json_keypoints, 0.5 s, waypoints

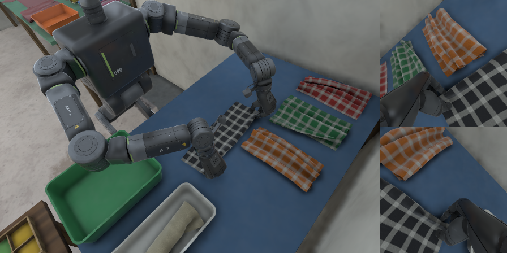R 530 -49 23, -42 0 -91, 91 0 -42, 13, tips 15 26 125, 16 64 127, 6 43 69, -10 42 60, -22 41 54. L 528 269 23, -42 0 -91, -91 0 42, 9, tips 15 -28 126, 16 -60 128, 6 -43 69, -10 -41 60, -22 -41 55. Base. Camera 779 -311 740, -48 39 -79, 74 66 -12
{"right": {"points": [580.7, -48.7, 132.0, 515.6, -48.9, 29.9, 545.2, -49.0, 16.2], "thumb": [14.8, 26.0, 125.1], "index": [15.9, 63.9, 127.1], "middle": [6.4, 43.3, 68.8], "ring": [-10.0, 41.5, 60.2], "little": [-21.7, 40.8, 54.0]}, "left": {"points": [579.0, 269.6, 131.7, 515.4, 269.4, 28.9, 541.3, 269.5, 16.9], "thumb": [15.1, -28.3, 126.2], "index": [15.9, -60.3, 127.6], "middle": [6.2, -43.4, 68.9], "ring": [-10.3, -41.3, 60.2], "little": [-21.6, -40.7, 54.8]}, "base": [0.0, 0.0, 0.000]}

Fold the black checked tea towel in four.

{"right": {"points": [577.1, -49.1, 139.2, 497.1, -49.3, 42.8, 562.9, -49.4, 14.8], "thumb": [14.9, 4.8, 124.2], "index": [15.2, 98.2, 123.6], "middle": [6.4, 43.3, 73.8], "ring": [-10.0, 40.9, 64.5], "little": [-21.2, 38.6, 58.9]}, "left": {"points": [575.8, 269.8, 138.3, 495.8, 270.2, 42.1, 561.0, 270.3, 14.0], "thumb": [15.0, -4.7, 124.5], "index": [14.5, -98.0, 122.6], "middle": [6.2, -43.1, 74.0], "ring": [-10.2, -40.5, 66.3], "little": [-21.2, -38.9, 60.0]}, "base": [0.1, 0.0, 0.000]}
